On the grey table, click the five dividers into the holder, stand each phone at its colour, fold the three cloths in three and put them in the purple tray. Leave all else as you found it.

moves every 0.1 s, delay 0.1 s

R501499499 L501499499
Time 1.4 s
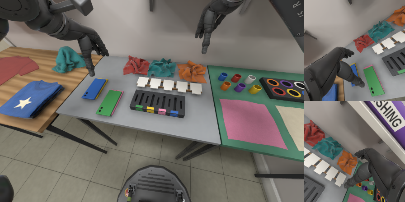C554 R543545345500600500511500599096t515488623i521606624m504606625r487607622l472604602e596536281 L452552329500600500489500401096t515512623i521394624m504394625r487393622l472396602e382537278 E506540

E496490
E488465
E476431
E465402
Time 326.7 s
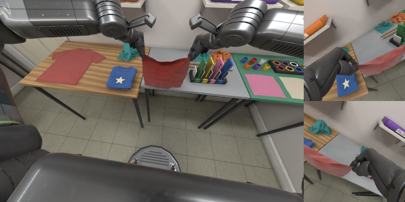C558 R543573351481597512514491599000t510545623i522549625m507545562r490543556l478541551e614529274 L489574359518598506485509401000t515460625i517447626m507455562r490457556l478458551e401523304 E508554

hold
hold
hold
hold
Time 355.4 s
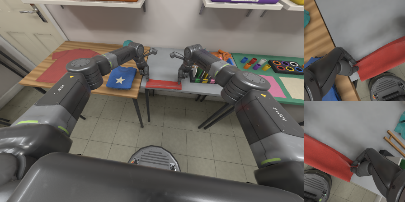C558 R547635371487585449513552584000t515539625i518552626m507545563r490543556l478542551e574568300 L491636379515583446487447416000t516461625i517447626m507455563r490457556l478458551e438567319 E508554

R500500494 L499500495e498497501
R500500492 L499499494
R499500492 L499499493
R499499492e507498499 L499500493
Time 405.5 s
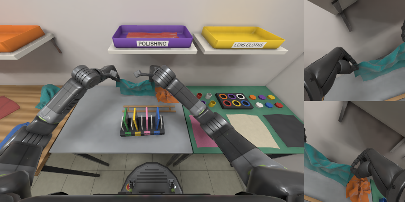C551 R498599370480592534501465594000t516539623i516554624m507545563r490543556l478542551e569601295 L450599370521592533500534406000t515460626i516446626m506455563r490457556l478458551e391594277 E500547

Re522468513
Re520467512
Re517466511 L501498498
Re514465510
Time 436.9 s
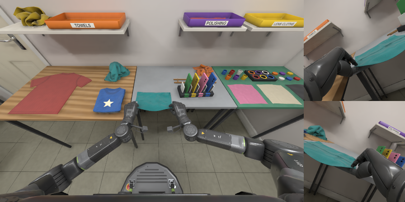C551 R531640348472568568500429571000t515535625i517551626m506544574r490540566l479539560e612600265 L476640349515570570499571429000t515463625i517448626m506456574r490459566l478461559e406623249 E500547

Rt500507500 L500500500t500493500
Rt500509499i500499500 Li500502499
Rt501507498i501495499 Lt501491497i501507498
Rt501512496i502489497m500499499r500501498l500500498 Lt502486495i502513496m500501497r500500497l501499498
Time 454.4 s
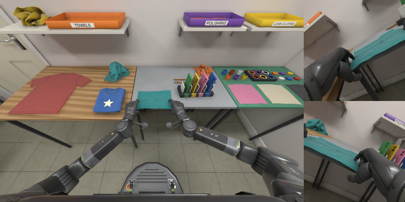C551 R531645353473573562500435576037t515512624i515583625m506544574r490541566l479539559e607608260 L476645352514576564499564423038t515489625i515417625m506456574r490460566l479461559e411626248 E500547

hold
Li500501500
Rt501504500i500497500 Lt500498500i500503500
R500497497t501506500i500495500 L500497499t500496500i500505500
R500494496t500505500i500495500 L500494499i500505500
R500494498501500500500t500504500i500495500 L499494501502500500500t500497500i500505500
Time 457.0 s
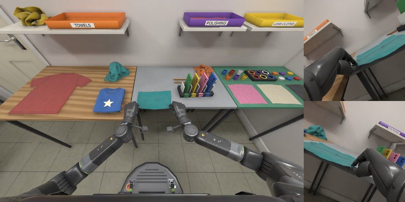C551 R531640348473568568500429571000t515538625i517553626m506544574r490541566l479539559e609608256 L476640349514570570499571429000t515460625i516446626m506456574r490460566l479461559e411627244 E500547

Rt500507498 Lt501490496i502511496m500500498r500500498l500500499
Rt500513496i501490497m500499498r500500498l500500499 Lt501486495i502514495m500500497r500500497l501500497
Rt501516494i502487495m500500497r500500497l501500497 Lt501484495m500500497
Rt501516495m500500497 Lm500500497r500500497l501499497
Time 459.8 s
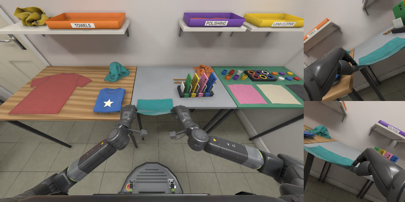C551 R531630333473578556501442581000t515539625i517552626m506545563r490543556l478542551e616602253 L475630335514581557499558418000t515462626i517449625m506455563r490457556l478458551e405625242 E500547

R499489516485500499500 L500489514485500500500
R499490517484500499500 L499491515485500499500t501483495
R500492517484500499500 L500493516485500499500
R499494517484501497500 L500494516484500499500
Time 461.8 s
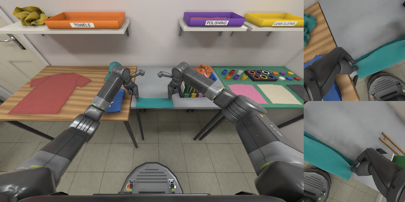C551 R531633361494588453500548588000t515539625i517552626m506545563r490543556l478542551e584581300 L476633360522585453499452412000t515461626i516447626m506455563r490457556l478458551e428602294 E500547

R500505506495500500500 L499506506495499501500e504488509
R500502503 L499502503498499500500e502494505
hold
L500499499
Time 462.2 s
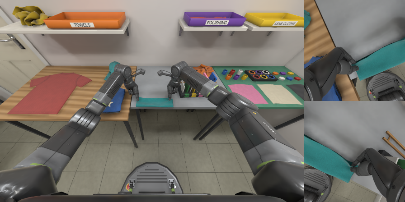C551 R531635363494585447500553585000t515539625i517552626m506545563r490543556l478542551e579580302 L476635362522582448499447415000t515461626i516447626m506455563r490457556l478458551e430597297 E500547

hold
hold
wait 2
R500499498
hold
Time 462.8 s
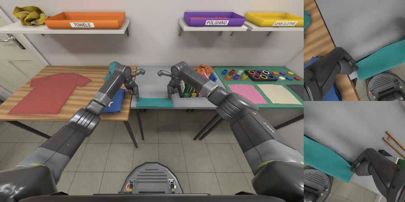C551 R531635363494585447500553585000t515539625i517552626m506545563r490543556l478542551e579581302 L476635362522583448500447415000t515461626i516447626m506455563r490457556l478458551e430597297 E500547

hold
hold
R500501500 L500501499
R500504500 L500503500
R499505500 L500504500
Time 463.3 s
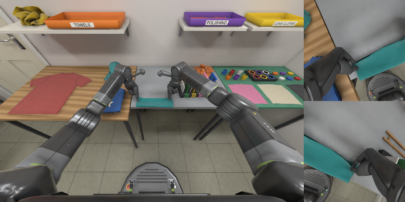C551 R531636363494585447500553585000t515539625i517552626m506545563r490543556l478542551e579581302 L476636362522583448500447415000t515461626i516447626m506455563r490457556l478458551e430597297 E500547

R499504500 L500503500
R500502499 L500503499
R501501498
R500500498 L500500498
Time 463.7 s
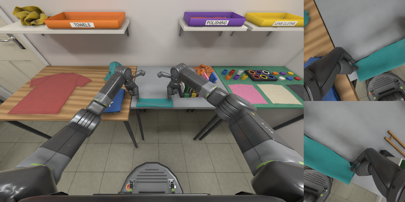C551 R531638363495585447500553585000t515539625i517552626m506545563r490543556l478542551e578582302 L476638363522583448500447415000t515461626i516447626m506455563r490457556l478458551e430598297 E500547

R500500497 L500500497
R500500496 L500500496
R500499496 L499499496
hold
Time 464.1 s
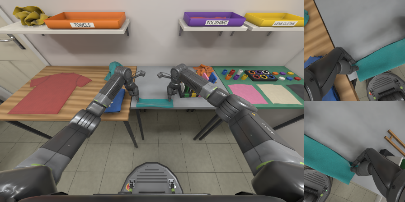C551 R531638363494585447500553585000t515539625i517552626m506545563r490543556l478542551e579582302 L476638362522583448500447415000t515461626i516447626m506455563r490457556l478458551e430598297 E500547

L500500498
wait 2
R500499497 L500499497
R500500496 L500499496
hold
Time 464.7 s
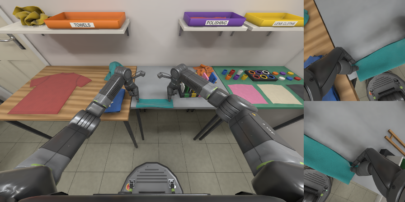C551 R531638362494585447500553585000t515539625i517552626m506545563r490543556l478542551e579582302 L476638361522583448500447415000t515461626i516447626m506455563r490457556l478458551e429599296 E500547

R500499498
hold
hold
R500498500 L500498499
R500496500t501507497i501494498m500500502r500499502l500499501 L500497500t501491497i501507497m500501503r500501502l500501501
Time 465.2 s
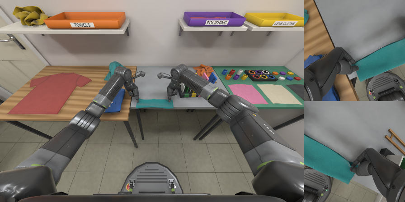C551 R531638362494585447500553585000t515539625i517552626m506545563r490543556l478542551e579582302 L476638361522583448500447415000t515461626i516447626m506455563r490457556l478458551e429599296 E500547

R500495501t500494499i499507500m500500506r500498505l501499503 L500496502t501505499i500493500m500502507r500502506l500501503
R500494503t500486499i498517500m500499510r500496507l501498507 L500495503t501514499i499484500m500501507l501503506
R500494505t500484499i498518499m500499508r500498507l500499505 L500494504t501517499i499483500l501502507
R500494506t500489500m500499504r500499505 L500494505t500512499m500501504r500500502
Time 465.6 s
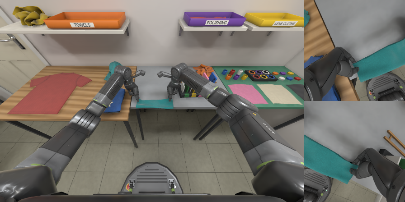C551 R531636363494585447500553585012t515528624i515565626m506544572r490540563l479539557e578581302 L476636362522583448500447415011t516471625i516434626m506456570r490459562l479461557e430598297 E500547

R499494506i500505500m500500502r500501503l500500502 L500494507i499496500m500501504r500500502
R499494507r500500502 L500494507r500500502
R500492507 L500492507m500499502r500500502
R500491506l501500501 L500491506r500500502
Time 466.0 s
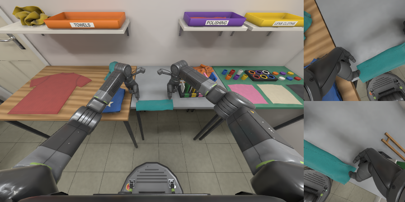C551 R531634366494585447500553585019t515523624i515571625m506544574r490540566l478539559e576580303 L476634365522582448500447415018t516477624i515430626m507457573r490459564l479461559e431595299 E500547

R500493504 L500493503r500500502
hold
hold
hold
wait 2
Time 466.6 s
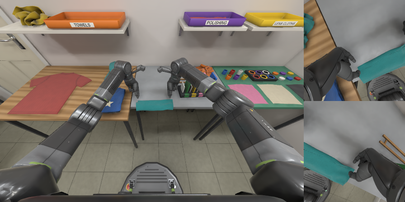C551 R531632368494585447500553585019t515523624i515571626m506544574r490540566l479539559e575578304 L476632367522583448500447415019t515477624i515430626m507457574r490460566l479461559e432593300 E500547

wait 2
R500497497503500501500t500495500i500505500 L500497497503500500500t499505500i500495499
R500494495506501501500t500489500i500511500 L501494496507500501500t499511500i500489499
R501491493510501502500e523502492 L502491494510501501500
R501490492512501503500 L502490493512501501500
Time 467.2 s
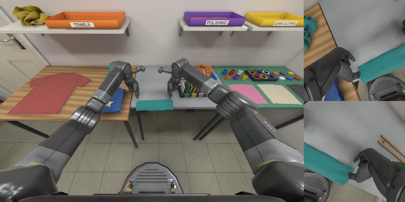C551 R531631367493588453501548588029t515517625i515578626m506544574r490540566l479539559e578579303 L476631366521586454500453412029t515484624i515423625m507456574r490460566l479461559e430595299 E500547

R501489490514501504500 L502489492515500501500
R500489489516502504500 L503489491516500502500
R501489488517501504500 L502490489516501502500
R501492486516501504500 L501491488516501501500
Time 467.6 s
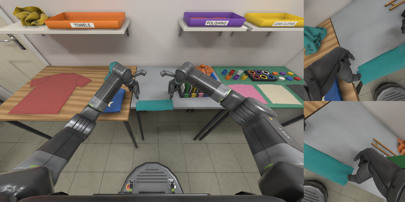C551 R531627364488596474501527596035t515513624i515581626m506544574r490540566l479539559e591581297 L477627364519595474500473404035t514488624i515419625m507456574r490460566l479461559e424601293 E500547

R500494485516500504500 L501494485517500501500
R500496484516500503500 L500496483516500501500
R500497482516500503500 L500498482516500501500
R500498482516500503500 L500498483516500501500
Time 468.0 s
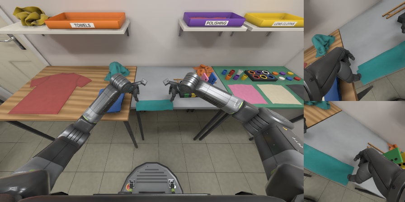C551 R531625358483598501500499600035t515513624i515581626m506544574r490540566l479539559e604586286 L477625358517598501500501400035t514488624i515419625m507456574r490460566l479461559e416609283 E500547

R500498482517499503500e518508478 L500499482517500501500
R500498482517499503500 L500498482517500501500
R500499482516500503500 L500499482516500500500e486510476
R500500483516500503500 L500500483516500500500
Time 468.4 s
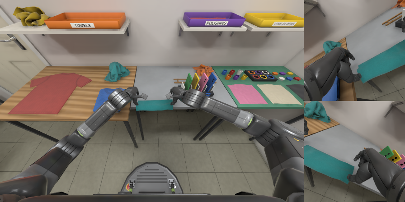C551 R531625352479595522500477597035t515513624i515581626m506544574r490540566l479539559e609589279 L477625352516596523500523403035t514488624i515419625m507456574r490460566l479461559e411614275 E500547

R500502485516499503500 L500502485516500501500
R500504485517499502500 L501504485517500501500
R501506487517500502500 L501506486517500501500
R501508488517500502500 L501509487517499501500
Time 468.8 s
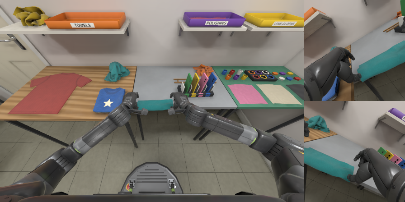C551 R531626347475586544500455589035t515513624i515581626m506544574r490540566l479539559e613595268 L477626347515588545499546411035t514488624i515419625m507456574r490460566l479461559e407619263 E500547

R501510489517499501500e501516475 L500511489516499501500
R500513489516499501500e499515477 L501514490515500500500
R500518493513499501500 L500518493513500500500
R500523497510499500500 L500523497510500500500
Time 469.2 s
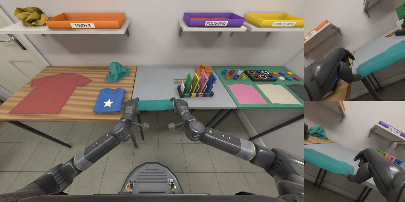C551 R531631343473573563501435576035t515513624i515581626m506544574r490540566l479539559e614603258 L478631343515575564500565424035t514488624i515419625m507456574r490460566l479461559e406624250 E500547

R499524504506500500500 L500523504506500500500e506505490
R499522509503500500500 L500522509
R500516512 L499517512
R500511511 L499511511
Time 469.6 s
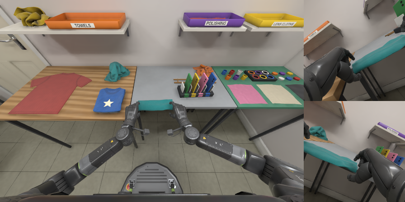C551 R531641346473568568500429571035t515513624i515581626m506544574r490540566l479539559e609610254 L478641346515570570500570429035t514488624i515419625m507456574r490460566l479461559e410627244 E500547

R500505506 L499504506
hold
hold
L500500500
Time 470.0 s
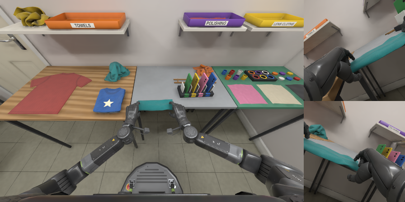C551 R531643347473568568500429571035t515513624i515581626m506544574r490540566l479539559e608610254 L478643347515570570500570429035t514488624i515419625m507456574r490460566l479461559e410627245 E500547

L500500500
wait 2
R499499501 L499499501
hold
L500499501501500500500
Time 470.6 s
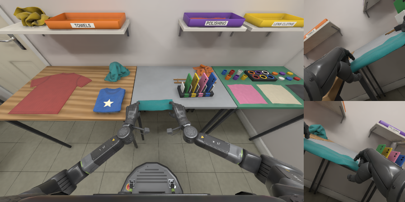C551 R531643347473568568500429571035t515513624i515581626m506544574r490540566l479539559e608610254 L478643348515570570500570429035t514488624i515419625m507456574r490460566l479461559e410627245 E500547

L500500500
hold
hold
R500500506 L500500506
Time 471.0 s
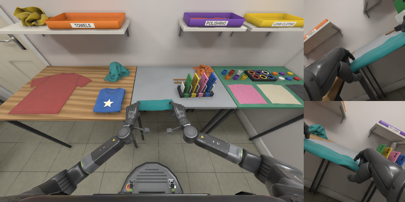C551 R531643347473568568500429571035t515513624i515581626m506544574r490540566l479539559e608610254 L478643348515570570500571430035t514488624i515419625m507456574r490460566l479461559e411627245 E500547

R500501512 L500501512
R500500514 L500499514
R499498512 L499498512
R500498507 L499498507
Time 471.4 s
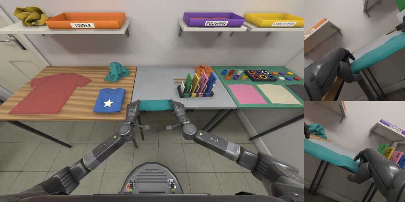C551 R531643353473568568500429571035t515513624i515581626m506544574r490540566l479539559e606611257 L478643353515570570500571429035t514488624i515419625m507456574r490460566l479461559e412627248 E500547

hold
L500499499
hold
hold
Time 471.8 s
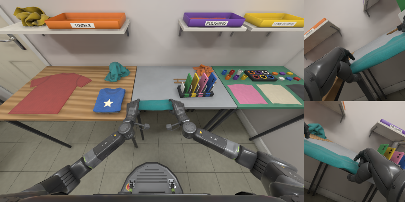C551 R531643353473568568500429571035t515513624i515581626m506544574r490540566l479539559e606611257 L478643353515570570500571430035t514488624i515419625m507456574r490460566l479461559e412627249 E500547

hold
R499497499t500507500i500495500 L499497499t500494500i500505500
R499494498 L499495498
R500493498i500495500e504496502 L500494498i500505500
R500493498t500504500i500495500e504496502 L500494498t500496500i500504500
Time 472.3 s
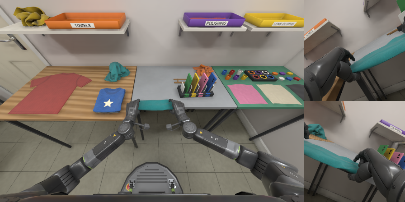C551 R531641353473568568500429571028t515518625i515577626m506544574r490540566l479539559e606610257 L478641353515570570500571429028t514483624i515423625m507456574r490460566l479461559e412627249 E500547

R500494498t500504500i500495500e503497501 L500493498i500504500
R499494497t500504500i500495500 L500494497t500497500i500504500
R499495497t500504500i500495500 L500496497t500497500i500504500
R500497497t500504500i500494500 L500497497t500497500i500504500
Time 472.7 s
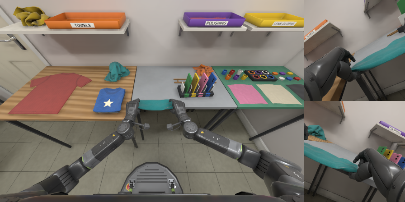C551 R531639351473568568500429571021t515522625i515572626m506544574r490540566l479539559e608609257 L478639352515570570500571429023t515480624i515428625m507456574r490460566l479461559e411626249 E500547

R500498497t500505500i500494500 L499498497t500496500i500504500
R500499497t500505500i500494500 L499499497i500504500
R500500497t500505500i500494500 L499500497t500496500i500504500
R500500498t500505500i500494500 L500500497i500504500
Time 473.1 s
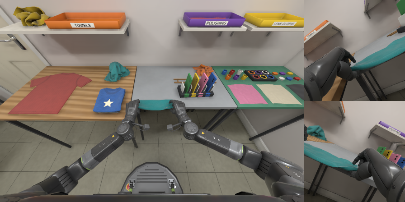C551 R531639350473568568500429571012t515528625i516565626m506544574r490540566l479539559e608609257 L478639351515570570500571429017t515476624i515432625m507456574r490460566l479461559e411626248 E500547

R500500498t500505500i500494500 L500500498t500496500i500504500
R500500497t500505500i501494500 L500500498t500496500i500504500
R500501497t500505500i501494500 L500501498t500496500i500504500
R500501498t500505500i501494500 L500501497t500496500i500504500e498499501
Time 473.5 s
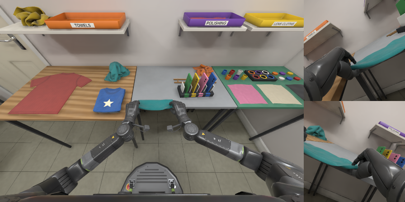C551 R531639349473568568500429571002t515534625i516557626m506544574r490540566l479539559e609609256 L478639350515570570500571429010t515472624i515437625m507456574r490460566l479461559e411626247 E500547

R500501498t500505500i501494499 Lt500496500i500504500
Rt500505500i501493499 L499500499t500496500i500504500
Rt500507499i501493498 Lt500496500i500504500
Rt500508499 Lt500496500i500504500
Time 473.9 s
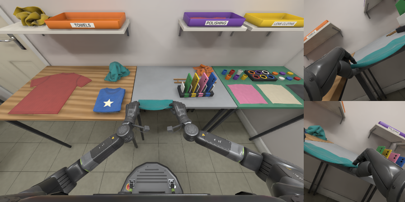C551 R531639349473568568500429571000t515537625i517554626m506544574r490540566l479539559e609609255 L478639349515570570500571429003t515467624i516442625m507456574r490460566l479461559e410626247 E500547

R499500500t500507499i500495499 Lt500496500i501505500
Rt500510497i501491497m500500499r500500499l500500499 Lt500496500i501505500
Rt501515495i502486495m500500497r500500497l500500497 Lt500496500i501505500
Rt501515494i503484494 Lt500496500i501506499
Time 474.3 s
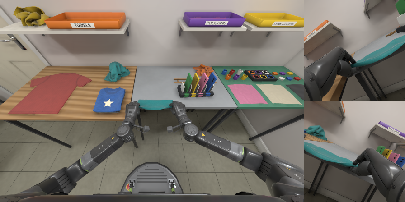C551 R531639349473568568500429571000t515539626i516554626m506544574r490540566l479539559e609609256 L478639349515570570500571430000t515463624i516446626m507456574r490460566l479461559e410626247 E500547

Rm500500497r500500497 Lt500495500i501507498
Rm500500497r500500497l501500498 Lt500493500i500503499
Rm500500497r500500497l501501498 Lt500495499i500505499
Rm500500497r500500497l500501498 Lt500491497i501510497m500500499r500500499
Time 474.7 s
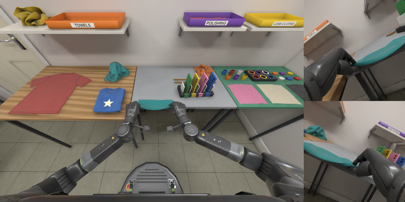C551 R531639349473568568500429571000t516538625i517553626m506544569r490540562l479540555e609609256 L478639349515570570500571430000t515462626i516446626m507456574r490460566l479461559e410626247 E500547

Rm500500497r500500497l500500498 Lt502487495i503516495m500500497r500500497l501500498
Rm500500497l500500498 Lt502484494i503516494
Rm500500497r500501498l500501498 Lm500500497r500500497l501500497
Rm500500497l500501498 Lm500500497r500500497l501500497
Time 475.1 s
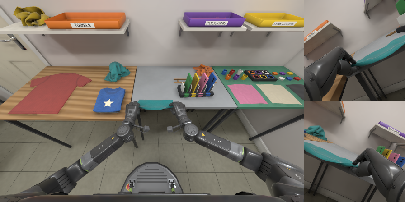C551 R531639349473568568500429571000t516538625i517553626m506544566r491540559l479540553e609609256 L478639349515570570500571430000t515462625i518448626m507456572r490460563l479461557e410626247 E500547

R500497501m500501498r499501498 L500497501499500500500m500500497
R500491503498500500500m500501498r499501499l500501499 L500491502498500500500m500500497r500500497l500500498
R499483505497500500500 L500483505497500500500m500500497l500500498
R499475507495500500500r500502499 L499475508495500500500m500500497r499500497l500500498
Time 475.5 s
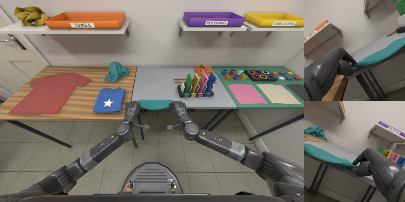C551 R531636350473570566500431572000t516538625i517553626m506545563r490541557l478542551e610607257 L478636350515572568500569428000t516462625i518448626m507456567r491460560l479461554e409625249 E500547

R499469509494500500500e507480519 L499469510493500500500m500500497l500499498
R500465512492500500500e508475524 L500465511492500500500m500500497r500499498
R500463512491500500500 L500464511491500500500m500499498l500499499
R499462509492500499500 L499463509492500500500m500499498l500499499
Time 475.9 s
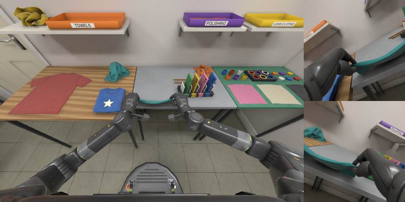C551 R531622354473576558501439580000t516538625i517553626m506545562r490543556l478542551e613598266 L478622354515579560500560420000t516462625i518448626m507456564r490459557l479460552e408620261 E500547

R499461505493501498500 L500461506493500501500r499499499e501484531
R499462501494501498500 L500461502495500501500l500499499e502484529
R499461499496501498500 L500461499496500500500r499499499e503486525
R500461497497501498500 L500461497496499500500r500498499l500499500e506486524
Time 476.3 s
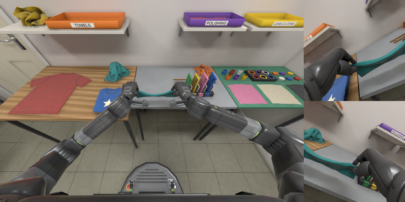C551 R531606355476582552500447584000t516538625i517553626m506545562r490543556l478542551e614589274 L478606355514584553499553415000t516462625i518448626m507455563r490458556l478459551e409614273 E500547

R499460497497501498500 L500460497497499500500l500499500e507485525
R499461497496501498500 L500461497497500501500
R499461497496501497500 L499462497496500501500
R499460497497501497500e495476517 L499460497497500500500
